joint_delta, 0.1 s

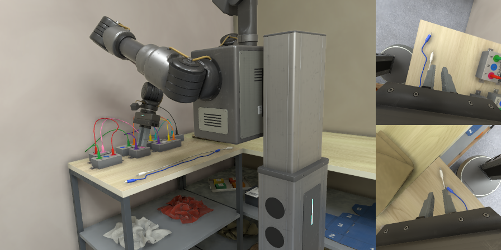R joints 116 18 -124 120 -73 19 122, 417 -231 116, -15 -28 -95, -88 47 0, 22. L joints 118 10 -124 123 -71 15 108, 420 194 120, -2 33 -94, 100 7 0, 16. Torso joints 680. Base. Camera -517 761 380, 74 -64 -18, -66 -75 -5

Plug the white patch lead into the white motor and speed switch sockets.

R444459465500484478527500 L439418471490482472556500 T498 B500500500
